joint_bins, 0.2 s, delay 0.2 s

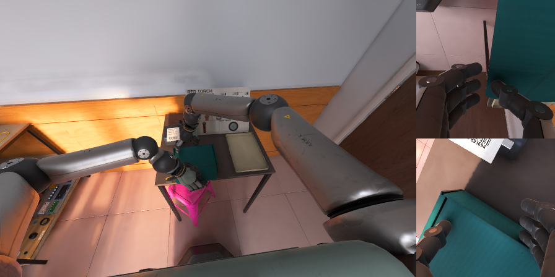R joints 89 0 -108 55 -60 12 -158, 649 56 891, 9 23 -97, 60 -79 -13, 90, tips 0 -55 145, 23 53 147, 0 53 147, -23 53 147. L joints 69 38 -87 118 -57 -16 -21, 434 -9 892, 8 -50 -86, 100 2 9, 12, tips 0 16 145, 23 -14 147, 0 -14 147, -23 -14 146. Torso joints 761. Base. Camera 135 -8 1488, 68 -8 -73, -12 -99 0

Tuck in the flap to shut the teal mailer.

128 128 128 128 128 128 128 181 128 128 128 128 128 128 128 128 128 128 128 128 116 134 118 136 164 93 92 26 128 128 127 128 128 128 128 128 128 128 128 128 128 128 128 128
